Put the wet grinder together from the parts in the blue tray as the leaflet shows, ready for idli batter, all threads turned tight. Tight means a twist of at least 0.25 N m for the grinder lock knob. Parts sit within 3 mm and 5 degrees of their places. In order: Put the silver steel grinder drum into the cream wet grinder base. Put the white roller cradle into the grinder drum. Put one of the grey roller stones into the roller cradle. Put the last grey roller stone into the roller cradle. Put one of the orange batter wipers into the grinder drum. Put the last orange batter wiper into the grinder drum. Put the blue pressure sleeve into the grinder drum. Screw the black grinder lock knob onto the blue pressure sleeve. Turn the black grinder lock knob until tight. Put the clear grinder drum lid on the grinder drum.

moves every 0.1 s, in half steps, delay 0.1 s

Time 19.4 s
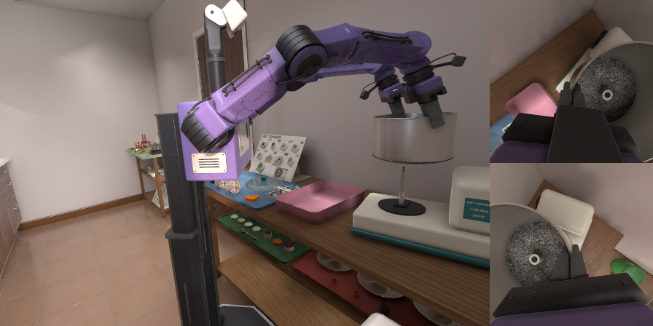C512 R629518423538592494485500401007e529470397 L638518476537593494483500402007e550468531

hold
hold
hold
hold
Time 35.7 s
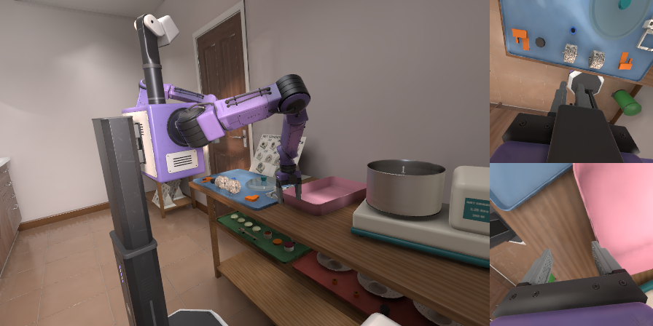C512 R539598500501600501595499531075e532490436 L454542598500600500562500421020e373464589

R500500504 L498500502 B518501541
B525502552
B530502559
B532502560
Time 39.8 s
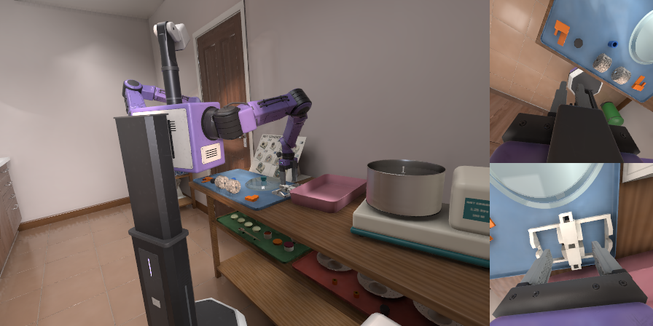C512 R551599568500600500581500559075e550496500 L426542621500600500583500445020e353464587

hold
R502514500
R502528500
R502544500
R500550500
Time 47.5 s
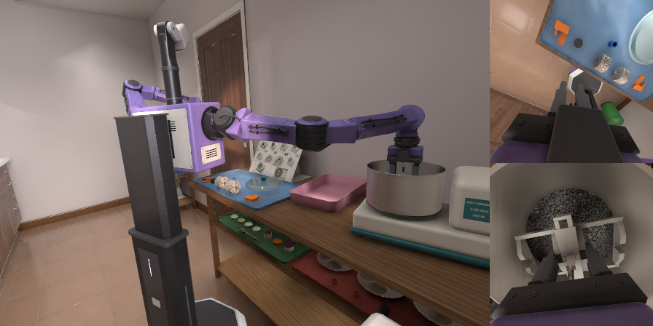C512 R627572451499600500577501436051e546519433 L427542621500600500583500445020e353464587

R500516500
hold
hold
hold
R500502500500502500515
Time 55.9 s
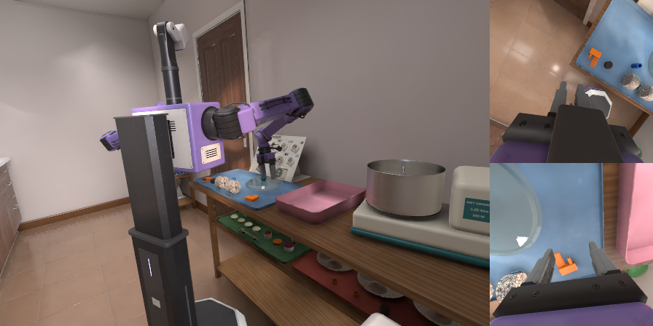C512 R518588562507599491559489420066e550496500 L385542642519594528584500445020e321527574

R363492594506500506500
R361494594506500506500
R361496592508500506500
R361498592
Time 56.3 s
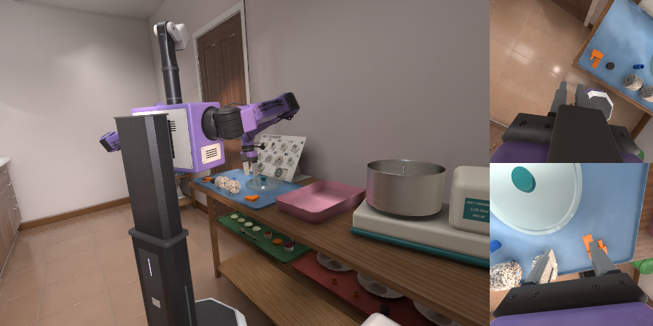C512 R495587577505600494559492420066e538498518 L385542642519594529584500445020e321528573

R361498592508500504500 L500500498
R363498594506500504500
R365500592508500506500
R371500588
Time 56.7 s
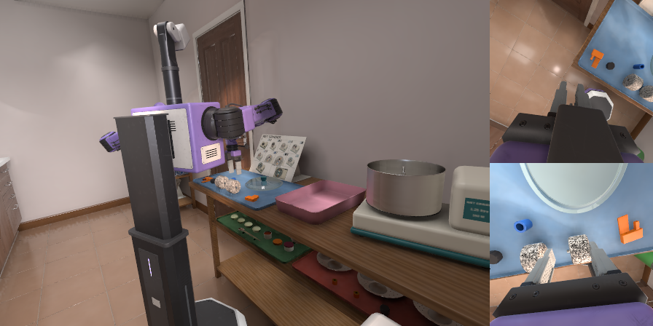C512 R473586592503600497559496419066e522503533 L385542642519594529584500445020e321528573

R391500573506500506500
R417500557506500504500
R450500535
R476500518
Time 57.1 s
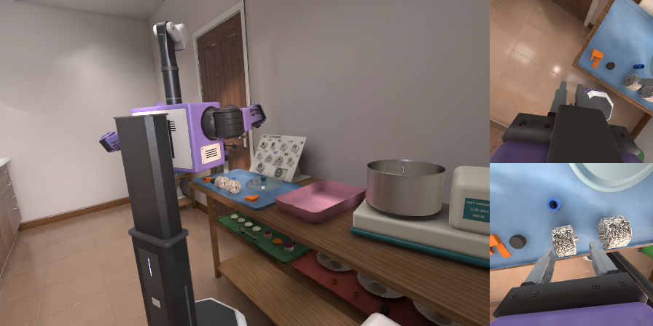C512 R459586602500600499559499419066e509506539 L384542642519594529584500446020e321528573

hold
hold
hold
hold
hold
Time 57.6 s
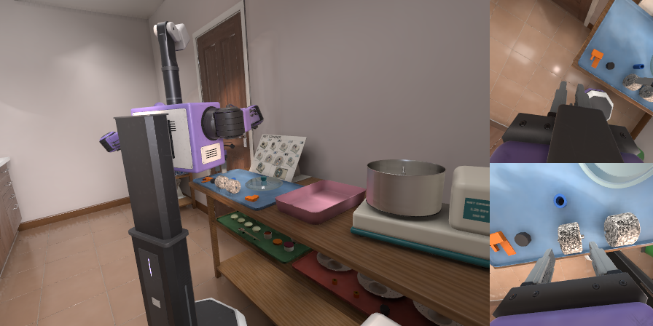C512 R457586604500600500559500419066e506507540 L384542642519594529584500445020e321528573

R502514502
R502528502500502500500
R502542502
R502546502
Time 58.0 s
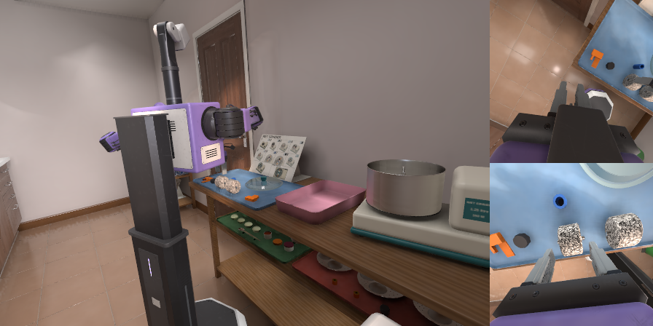C512 R457590604500600500559500419066e505509540 L384542642519594529584500445020e321528573

R500544500
R500538500
R500526500
hold
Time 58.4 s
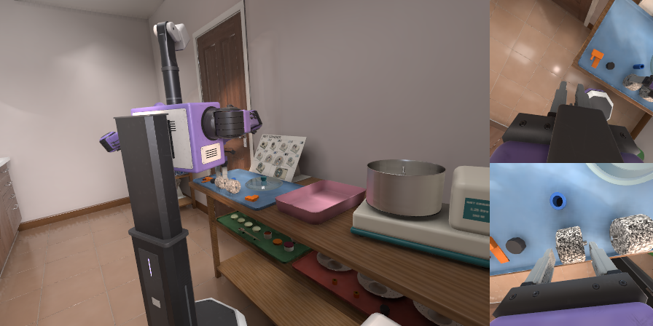C512 R457596604500600500559500419066e504513541 L384542642519594529584500445020e321528573

hold
hold
hold
R500500498500500500460
R500500500500500500460
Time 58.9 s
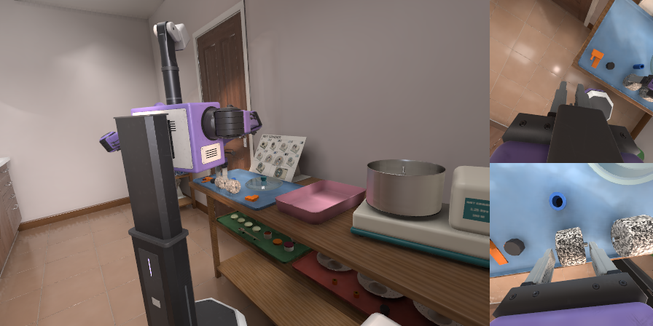C512 R457597604500600500559500419066e504514541 L384542642519594529584500445020e321528573

R500500500500500500460
R500500500500500500490
R500500500500500500490
R500500500500500500490
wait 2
R500486500
R500460500
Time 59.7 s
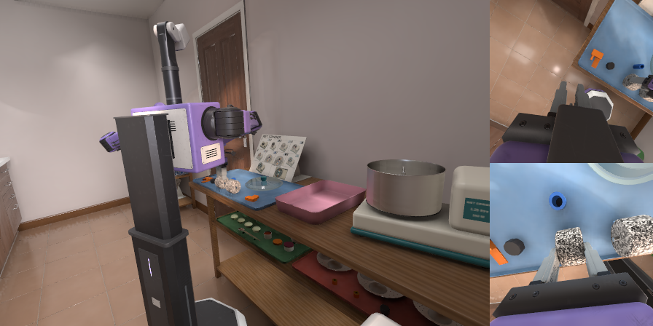C512 R457597604500600500559500419048e504514541 L385542642519594529584500445020e321528573

R500418500
R502374498
R518356480
R549368451502498498500
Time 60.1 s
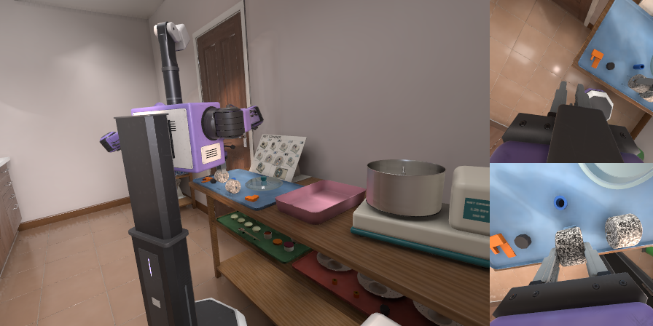C512 R457584604500600500559500419048e506508540 L385542643519594529584500445020e321528573

R587398423502496496500
R613430401504496496500
R627448388502496496500
R631456382502496496500
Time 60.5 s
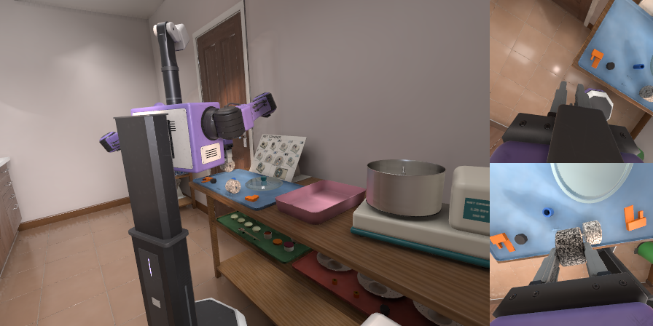C512 R473568590502600502560501420048e526493528 L385542642519594529584500445020e321528573

R631458380502494496500
R629458380502494494500
R629460380502494494500
R629460382502496494500
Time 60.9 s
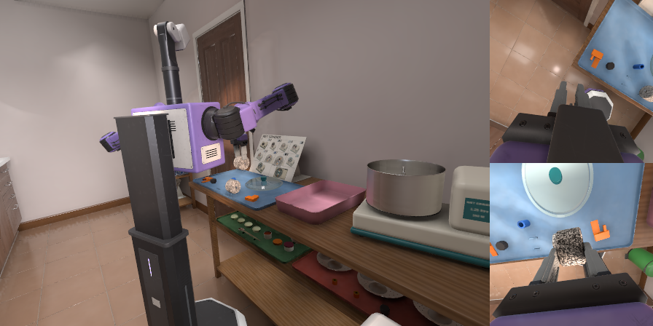C512 R494561571505600504563500422048e544486506 L385542642519594529584500445020e321528573

R629460382502496496500
R629460382504496496500
R629460382504494496500
R629460380504494494500
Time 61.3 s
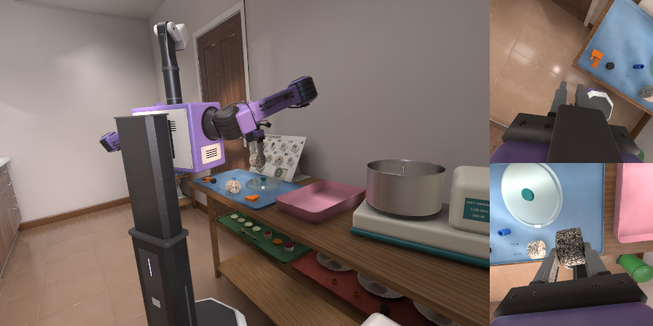C512 R515556552507600507565501424048e553486477 L385542642519594529584500445020e321528573

R629460382
R627460382502496494500
R625462384502496496500
R625462384504494496500
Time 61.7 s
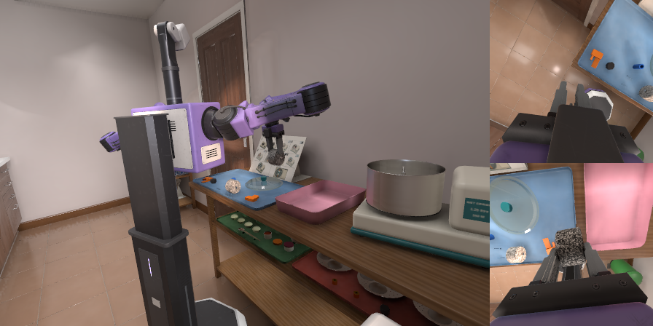C512 R536549532510599509567500426048e552498446 L385542642519594529584500445020e321528573

R625462384504494496500
R625462384504494496500e441620403
R627462384504496496500
R629464382502496496500
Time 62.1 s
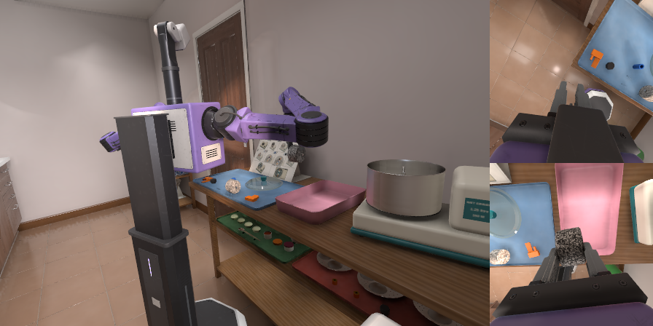C512 R557544514511599512570501428048e543519429 L385542642519594529584500445020e321528573

R629462382502496494500
R629460382502496494500
R629460382504496494500
R631460382504496494500
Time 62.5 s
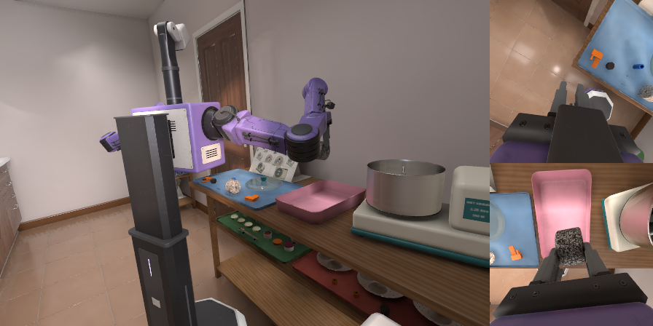C512 R577538495513598514571500430048e536524421 L385542642519594529584500445020e321528573

R631464382504496494500
R631470382504496494500
R631476382504496494500
R631484380504494494500
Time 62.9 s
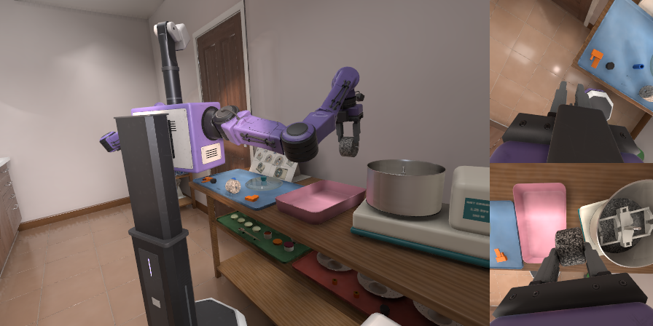C512 R599534475515597517573501432048e534522419 L385542642519594529584500445020e321528573

R633488380504494494500
R631492380504494494500
R631494382506496494500
R631498382504496494500
